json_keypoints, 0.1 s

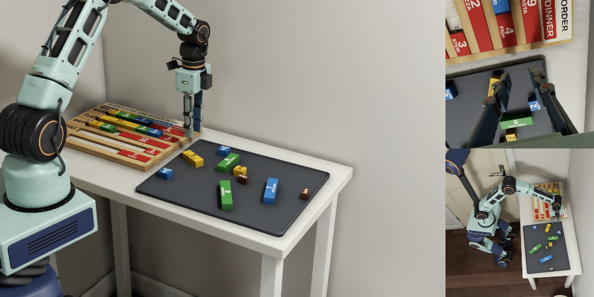R 578 94 73, -1 1 -100, 95 30 -1, 35. Base. Camera -548 -1069 845, 65 60 -46, 69 -73 1
{"arm": {"points": [578.6, 93.2, 193.1, 551.2, 85.8, 73.3, 603.8, 102.3, 72.9]}, "base": [0.0, 0.0, 0.000]}

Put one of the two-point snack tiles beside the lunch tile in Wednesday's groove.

{"arm": {"points": [599.6, 48.7, 186.1, 572.4, 41.0, 66.3, 624.8, 58.0, 65.9]}, "base": [-0.2, 0.0, 0.000]}
